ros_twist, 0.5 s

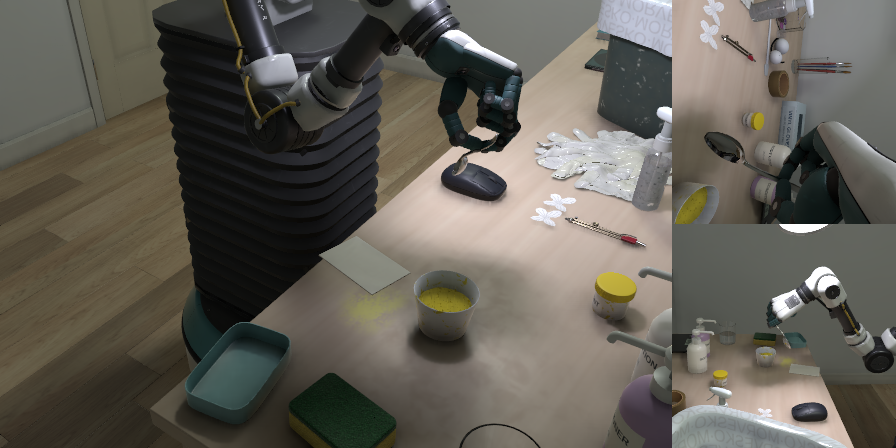R 563 -324 192, 40 -55 -73, 75 66 -9, 0, tips 17 37 106, 19 50 107, 6 45 63, -10 42 56, -22 42 51. Camera 794 -957 546, -47 68 -57, 82 57 0

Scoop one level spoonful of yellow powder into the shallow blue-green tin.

twist: {linear: {x: 0.061, y: -0.051, z: 0.012}, angular: {x: -0.59, y: -0.28, z: 0.72}}
gripper: {position: 0.000}
thumb: {thumb_x: 0.000, thumb_y: 0.000, thumb_z: 0.000}
index: {index_x: 0.000, index_y: 0.000, index_z: 0.000}
middle: {middle_x: 0.000, middle_y: 0.000, middle_z: 0.000}
ring: {ring_x: 0.000, ring_y: 0.000, ring_z: 0.000}
little: {little_x: 0.000, little_y: 0.000, little_z: 0.000}
